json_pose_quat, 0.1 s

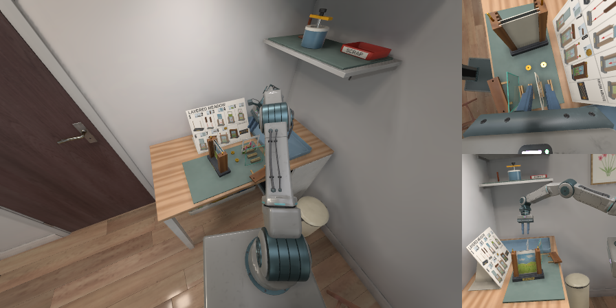R 712 -82 229, -6 41 -91, 99 14 0, 24. Camera 2 138 811, 66 -9 -74, -14 -99 0
{"arm": {"position": [0.712, -0.082, 0.229], "rotation": [0.160, -0.639, -0.739, -0.139], "gripper": 0.024}}

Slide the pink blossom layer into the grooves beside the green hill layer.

{"arm": {"position": [0.713, -0.087, 0.199], "rotation": [0.156, -0.605, -0.771, -0.123]}}
